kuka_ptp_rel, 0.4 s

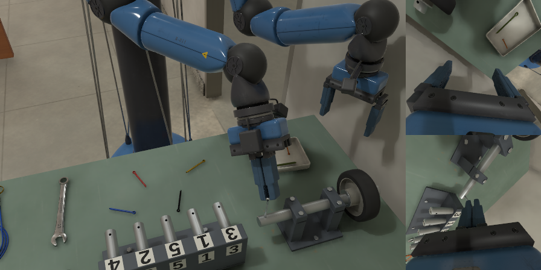R joints -43 43 48 -25 -59 84, 656 208 129, 64 9 -76, 41 80 44, 6. L joints 29 18 98 1 -114 98, 479 434 117, 3 0 -100, -80 -60 -2, 94. Torso joints 708. Camera 1066 30 661, -73 11 -68, 16 99 -1

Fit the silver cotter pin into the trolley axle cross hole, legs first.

R: PTP_REL {A1 -0.02, A2 1.24, A3 -7.23, A4 -1.81, A5 5.35, A6 3.23}
R: GRIP(0.0)
